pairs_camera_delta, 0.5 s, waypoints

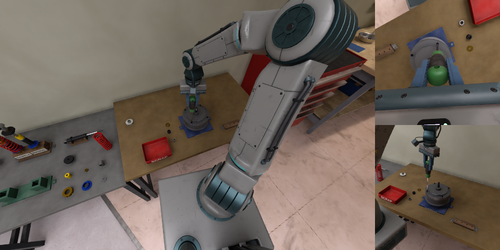R 24 -109 712, 0 59 80, -100 4 -3, 31. Base. Head -12 55. Camera 796, 0 -57 -82

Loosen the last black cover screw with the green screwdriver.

position x=+1 y=+1 z=+1 rotation rx=+0.2 ry=-38.8 rz=-55.6 grip=-10 | base forward=+0 left=+0 turn_left=+0.0 | head pan=+0.1 tilt=+0.0
